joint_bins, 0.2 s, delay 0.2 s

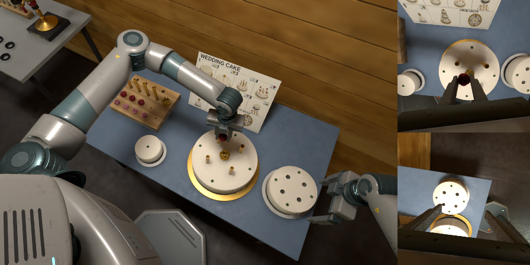R joints 108 54 -123 100 -75 67 -66, 593 -346 296, -4 14 -99, -97 -26 0, 128. L joints 88 23 -101 102 86 -80 109, 572 57 252, 0 1 -100, 49 -87 -1, 34. Torso joints 780. Base. Camera 231 -172 1116, 30 33 -90, 69 -72 -3

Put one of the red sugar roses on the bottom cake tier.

128 128 128 128 128 128 128 255 125 106 130 107 127 126 117 60 128 128 128 128
